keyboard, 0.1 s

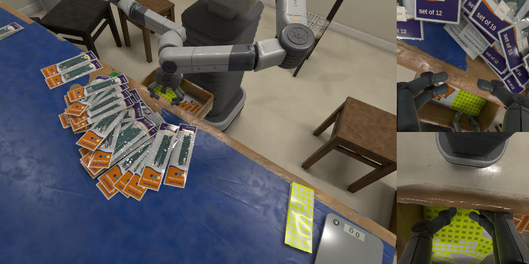R -91 810 809, 0 100 0, 91 0 -42, 21, tips 0 -19 146, 12 19 147, -12 19 147. L -97 676 576, -14 99 -10, -98 -12 18, 46, tips 0 32 130, 12 -31 130, -12 -31 131. Camera 1474, 5 84 54, 100 -5 0

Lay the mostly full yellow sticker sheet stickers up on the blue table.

R> d5 w7 L> d1 r1 w3
